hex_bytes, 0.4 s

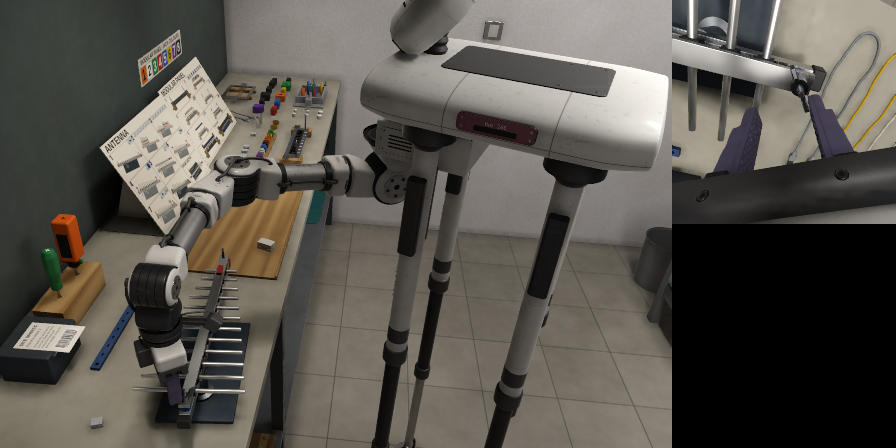R -255 781 693, 0 100 0, 48 0 -88, 44. Base. Camera 917, 2 53 85, 100 -4 0

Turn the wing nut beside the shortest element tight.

8606D37FB7EE8085EE996800800800
